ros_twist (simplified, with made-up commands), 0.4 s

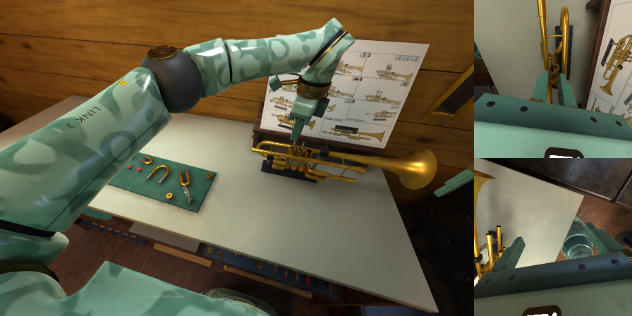R 360 -361 240, -1 0 -100, -87 -50 1, 110. L 542 -50 219, 0 0 -100, 96 -27 0, 18. Base. Head 15 48. Camera 146 19 523, 65 17 -74, 26 -97 0

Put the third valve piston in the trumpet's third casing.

right_twist: {linear: {x: 0.000, y: 0.000, z: 0.000}, angular: {x: 0.00, y: 0.00, z: 0.00}}
right_gripper: {position: 0.110}
left_twist: {linear: {x: -0.030, y: 0.263, z: -0.028}, angular: {x: 0.00, y: 0.00, z: -0.01}}
left_gripper: {position: 0.018}
cmd_vel: {linear: {x: 0.000, y: 0.000}, angular: {z: 0.000}}
head: {pan: 0.00, tilt: 0.00}
